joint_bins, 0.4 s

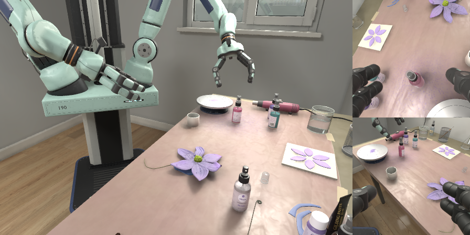R joints -6 28 10 119 48 44 -45, 498 97 971, 1 85 -53, 100 -2 -2, 105, tips 0 -68 177, 15 60 178, -15 60 178. L joints 72 -5 13 129 44 42 -58, 405 533 935, 64 -10 -76, -42 -88 -23, 105, tips 0 68 177, 15 -60 178, -15 -60 178. Torso joints 413. Camera 1217 9 1180, -87 28 -41, 31 95 1

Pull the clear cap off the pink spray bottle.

111 165 143 111 154 103 120 137 128 136 128 128 122 128 128 122 128 121 130 140 129 123 101 154 126 128 119 128 128 140 128 128 140 128 128
